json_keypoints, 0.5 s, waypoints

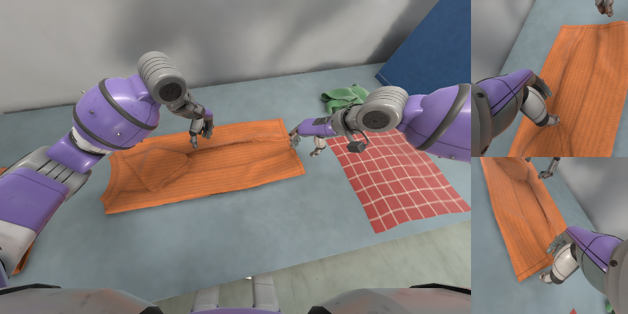R 402 -222 883, -10 -12 -99, 62 77 -15, 45, tips 15 16 124, 21 77 125, 4 77 125, -12 78 121. L 420 108 912, -33 16 -93, -82 43 37, 45, tips 15 -17 125, 21 -77 125, 4 -77 125, -12 -77 122. Base. Head 0 62. Camera 140 0 1323, 47 0 -88, 0 -100 0
{"right": {"points": [413.9, -208.2, 1001.2, 381.2, -247.2, 887.7, 422.0, -197.0, 877.6], "thumb": [15.3, 16.4, 124.1], "index": [20.9, 76.6, 125.1], "middle": [3.6, 77.0, 124.8], "ring": [-12.3, 77.7, 121.1]}, "left": {"points": [459.5, 88.8, 1023.6, 392.9, 121.7, 923.8, 446.7, 93.4, 900.0], "thumb": [15.2, -16.7, 124.6], "index": [20.7, -77.0, 125.4], "middle": [4.1, -77.0, 125.4], "ring": [-12.2, -76.7, 122.0]}, "base": [0.0, 0.0, 0.000], "head": [0.000, 1.083]}

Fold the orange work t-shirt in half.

{"right": {"points": [375.8, -219.0, 994.3, 369.4, -257.2, 876.1, 378.2, -192.6, 872.8], "thumb": [15.2, 16.3, 124.2], "index": [21.4, 76.5, 124.8], "middle": [3.6, 77.5, 124.7], "ring": [-12.2, 77.7, 121.1]}, "left": {"points": [526.4, -78.2, 1013.9, 500.0, -40.3, 898.4, 533.4, -95.9, 891.0], "thumb": [15.2, -16.4, 124.1], "middle": [4.3, -77.6, 125.2]}, "base": [-0.1, -0.2, 0.000], "head": [0.000, 1.082]}
